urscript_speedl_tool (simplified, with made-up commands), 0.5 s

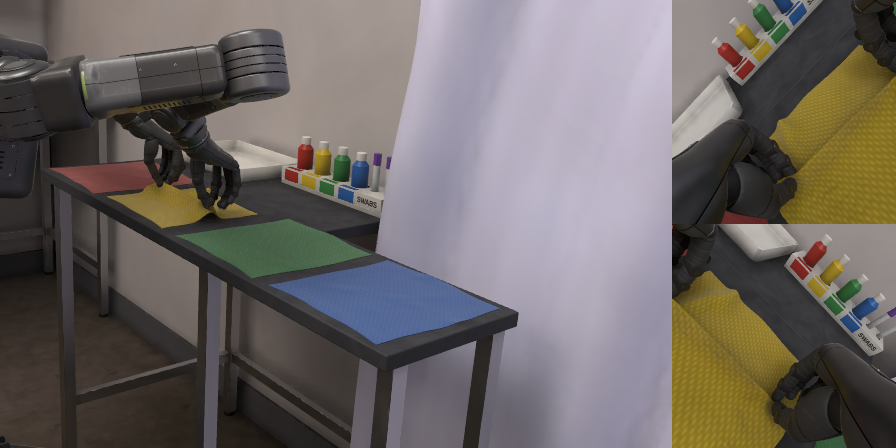R -220 413 1503, 0 100 -1, 61 1 80, 4, tips 15 43 122, 21 56 125, 5 68 124, -12 60 121, -27 62 110. L -341 414 1644, -1 100 0, -88 -1 -48, 2, tips 16 -43 122, 21 -56 126, 4 -63 124, -12 -55 122, -27 -57 110. Base. Camera 445, 2 28 96, 100 -7 0

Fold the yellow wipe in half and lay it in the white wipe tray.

right: speedl(in_tool([0.000, -0.001, -0.020, 0.00, 0.00, 0.00]), a=5)
right: rq_move(255)
right: set_thumb([0.000, 0.000, 0.000])
right: set_index([0.000, 0.000, 0.000])
right: set_middle([0.000, 0.000, 0.000])
right: set_ring([0.000, -0.002, 0.000])
right: set_little([0.000, -0.002, 0.000])
left: speedl(in_tool([0.000, 0.001, -0.019, 0.00, 0.00, 0.00]), a=5)
left: rq_move(255)
left: set_thumb([0.000, 0.000, 0.000])
left: set_index([0.000, 0.000, 0.000])
left: set_middle([0.000, 0.000, 0.000])
left: set_ring([0.000, 0.000, 0.000])
left: set_little([0.000, 0.000, 0.000])
set_base([0.000, 0.000, 0.000])
